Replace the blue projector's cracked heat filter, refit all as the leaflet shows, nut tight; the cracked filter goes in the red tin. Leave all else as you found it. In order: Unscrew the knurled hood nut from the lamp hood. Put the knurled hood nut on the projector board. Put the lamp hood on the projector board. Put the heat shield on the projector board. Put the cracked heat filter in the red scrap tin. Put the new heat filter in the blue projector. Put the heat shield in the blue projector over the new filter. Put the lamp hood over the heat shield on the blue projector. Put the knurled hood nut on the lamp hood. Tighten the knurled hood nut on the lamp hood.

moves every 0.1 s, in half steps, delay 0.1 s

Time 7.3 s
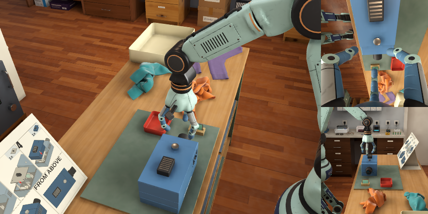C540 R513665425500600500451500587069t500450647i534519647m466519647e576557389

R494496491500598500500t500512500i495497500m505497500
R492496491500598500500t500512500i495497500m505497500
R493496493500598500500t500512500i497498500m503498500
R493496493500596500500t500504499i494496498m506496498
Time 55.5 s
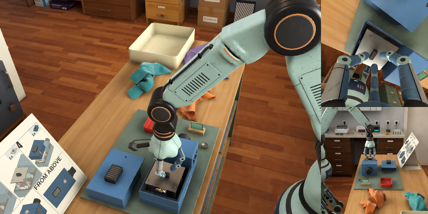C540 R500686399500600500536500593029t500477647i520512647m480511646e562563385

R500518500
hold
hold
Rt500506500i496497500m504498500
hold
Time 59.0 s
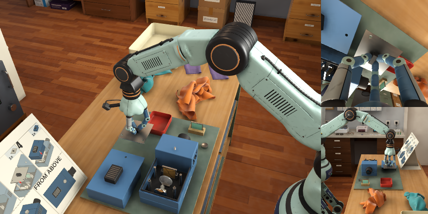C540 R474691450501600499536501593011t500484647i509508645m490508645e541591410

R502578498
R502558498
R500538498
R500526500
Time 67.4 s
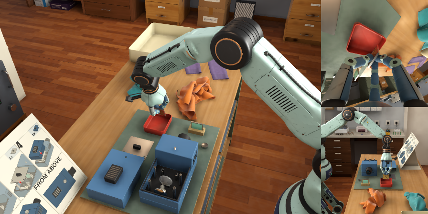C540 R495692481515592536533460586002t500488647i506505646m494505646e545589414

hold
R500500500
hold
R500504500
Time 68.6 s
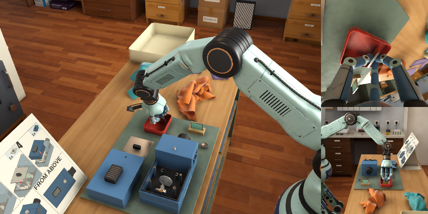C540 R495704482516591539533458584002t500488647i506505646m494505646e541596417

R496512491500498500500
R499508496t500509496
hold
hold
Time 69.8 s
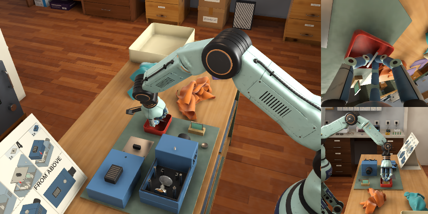C540 R494705481516590540533457584004t500487647i506506646m494506646e540597416

Rm507493495
Rt500507497i496494496m505494496
Rt500503498i502498498m498498498
Rt500498499i508501500m492501500
Rt500497500i509502501m491502501
Rt500497499i509502501m491502501
Rt500498500m495502501
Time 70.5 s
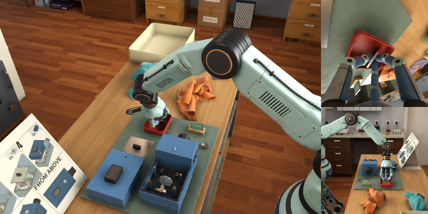C540 R494706481516590540533457584011t500485647i511507646m489507646e540597416

Rt500499500i501501500m499501500
hold
Rm501500500
Ri498500500m501500500
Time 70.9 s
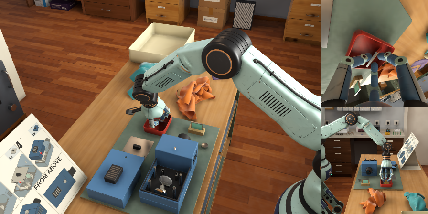C540 R494706481516590540533457584018t500483647i515508646m485508647e540597416

hold
R497492496498500500500t500501500
R496478489
R496464489495500503500
R499456494487500505500t500499500i501500500m499500500
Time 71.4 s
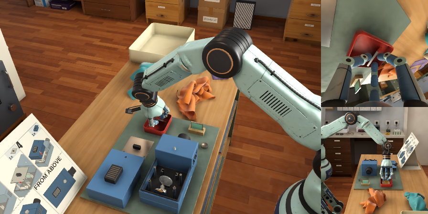C540 R494703480515591539533458585016t500484647i514508646m486508647e541595415

R518456497479502506500t500497500i503501500m498501500
R546464493475502509500
R573476490475500509500
R587486487477500509500
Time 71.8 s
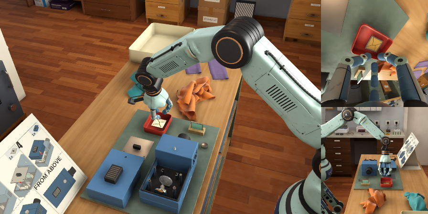C540 R498695478511596527535471589020t500482647i515509646m484509647e548587416

R593494486479500508500
R595496485479500506500
R595496485481500506500
R591496486481500506500
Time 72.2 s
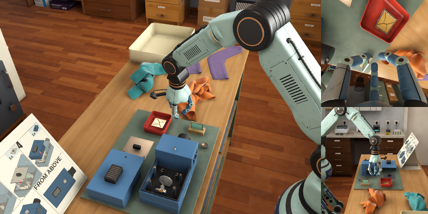C540 R517693474504599511536488593022t500481647i516509646m484509647e560577417

R571504488485500505500
R545518491490502502500
R522520496494500499500
R506512499
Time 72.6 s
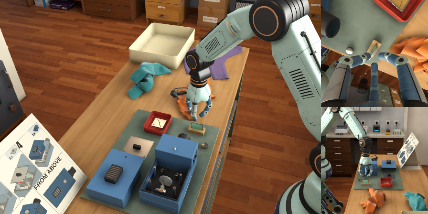C540 R533694471500600501536499593022t500481647i516509646m484509647e567573418

hold
hold
hold
R500520502500502500500
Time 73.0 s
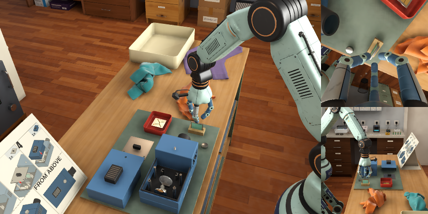C540 R534696471501600500536500593022t500481647i516509646m484509647e567573419

R501538504
R500542502
R500532500
R500518500
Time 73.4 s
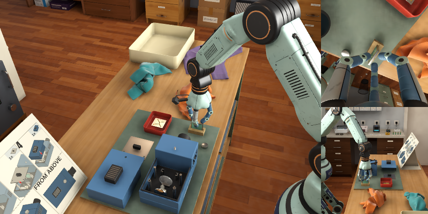C540 R534703472501600500537500593022t500481647i516509646m484509647e565577422

R500504500
hold
Rt500506500i496498500m504498500
hold
Rt500506500m505498500
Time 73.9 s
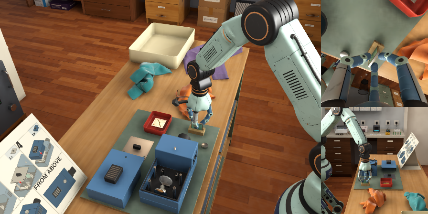C540 R534704471501600500536500593018t500484647i515509646m485509647e565578423

Rt500506500i496498500m505497500
Rt500506500i496498500m505497500
Rt500501499i496498500
Rt500500499i501500500m506496499
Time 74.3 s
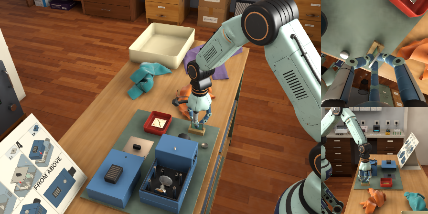C540 R534704471501600500536500593009t500489648i511507647m489507648e565578423

Rm506495499
Rt500504499i498498499m502498499
Rt500508497i493495497m504496496
Rt500510495i490494495m506495494
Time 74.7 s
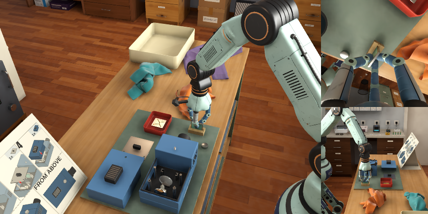C540 R534704471501600500536500593007t500488647i511507647m493506648e565578423

Ri492495496m507494495
Rt500508496i495495497m506493496
Ri496495497m505493496
hold
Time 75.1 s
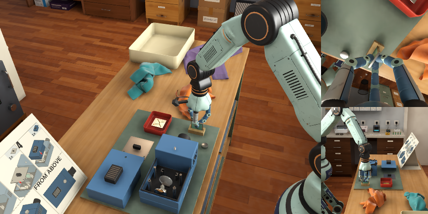C540 R534704471501600500536500593003t500489647i507506646m494506646e565578423

R500498500
R500480500
R497458496i497494497m504493496
R490444482
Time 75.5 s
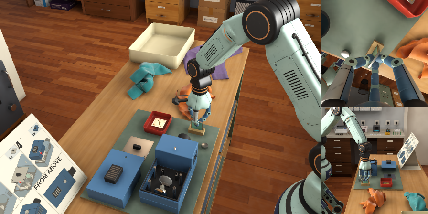C540 R534701471500600500536500593003t500489647i507506645m494506646e565577422

R483440465
R475434448500500500500i494496497m507495496
R470428439
R466428433
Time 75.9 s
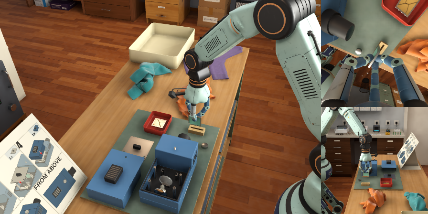C540 R529687463500600500537500593003t500489647i507506645m494506646e568569413

R466432431
R463442424498500498500
R459456418497500496500
R454472413497500496500
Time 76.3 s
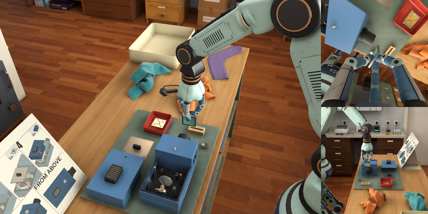C540 R522674447501600500537500593003t500489647i507506645m494506646e572561400

R454484409497500495500
R456492409497500495500
R453496405497500495500i495495496m506494496
R453500405497500495500
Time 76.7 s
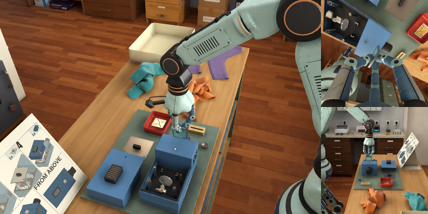C540 R512670427505600499537499593003t500489647i507506645m494506646e571559392

R456510413497500496500
R469540435495500497500
R480568463
R491570484
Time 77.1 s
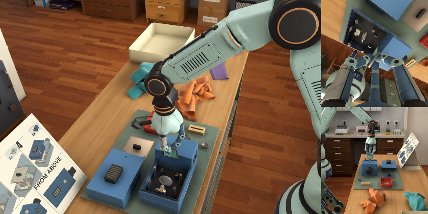C540 R504676410508600497536499593003t500489647i507506645m494506646e565561389

R499554494
R502530500
R500510502
hold
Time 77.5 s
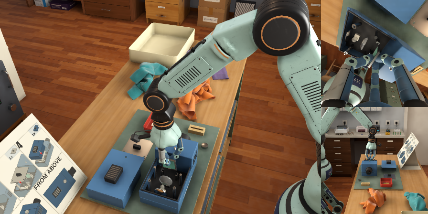C540 R503686409508600497536500593003t500489647i507506645m494506646e559566390

hold
hold
Ri495495497m505493496
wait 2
R502502498m506494496
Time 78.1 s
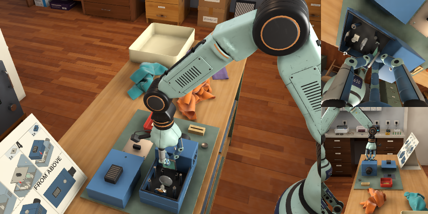C540 R503686409508600497536500593003t500489647i507506645m494505646e559566390

R502506498
R502508498498500498500
R501508496498502498500
R501508496498502500500
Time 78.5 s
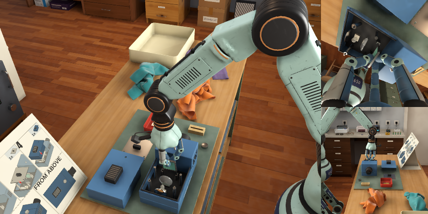C540 R503687408508600496537501593003t500489647i507506645m494505646e558566391

R500508498
R498508500
R496504503
R498504500501500504500
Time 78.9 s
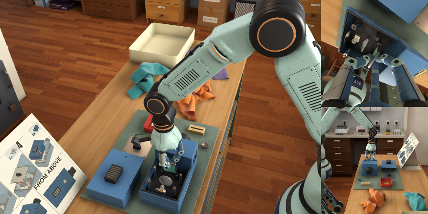C540 R503689408508600495537502593003t500489647i507506645m494505646e557567391

R502506500504500507500
R507508496504500511500
R507508496504500511500
R504508499505500507500
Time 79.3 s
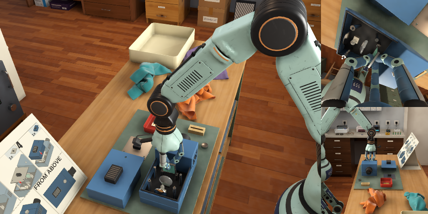C540 R503690408503600497537502593003t500489647i507506645m494505646e559566390

R500508500504500501500
R500508500
R500508500504500499500
R500508500
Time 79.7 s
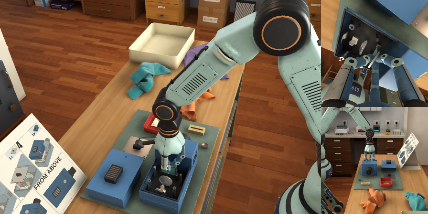C540 R504692408501600500537500593003t500489647i507506645m494505646e559566390

R500508500504500497500
R500508500504500497500
R500506500504500499500
R502506500504500499500
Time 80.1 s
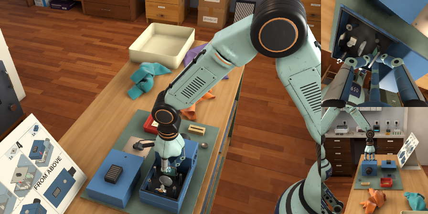C540 R504694408502600502537497593003t500489647i507506645m494505646e557566390

R502508502504500499500
R500508502504500497500
R500508500504500497500
R500508500504498499500
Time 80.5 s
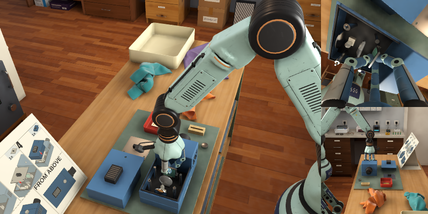C540 R504695408503600505537494593003t500489647i507506645m494506646e556567389

R502506500
R500500500500500500500
hold
hold
